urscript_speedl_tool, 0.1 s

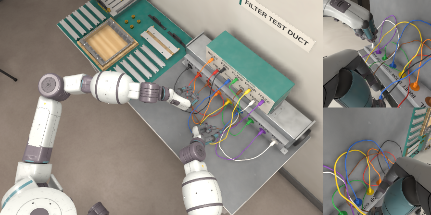R 106 1298 436, 82 42 39, -56 45 69, 11, tips 21 36 154, 23 80 155, 8 55 93. L 6 1221 608, 55 47 69, -65 -28 71, 10, tips 21 -36 153, 23 -80 155, 9 -54 93. Base. Camera 1479, -11 91 40, 99 12 0

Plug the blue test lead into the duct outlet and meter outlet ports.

speedl(in_tool([-0.027, -0.203, -0.089, -0.10, 0.00, 0.24]), a=5) # right
rq_move(231) # right
set_thumb([0.000, 0.000, 0.000]) # right
set_index([0.000, 0.000, 0.000]) # right
set_middle([0.000, 0.000, 0.000]) # right
speedl(in_tool([0.015, 0.181, -0.066, 0.00, -0.03, -0.16]), a=5) # left
rq_move(233) # left
set_thumb([0.000, 0.000, 0.000]) # left
set_index([0.000, 0.000, 0.000]) # left
set_middle([0.000, 0.000, 0.000]) # left
set_base([0.000, 0.000, 0.00])
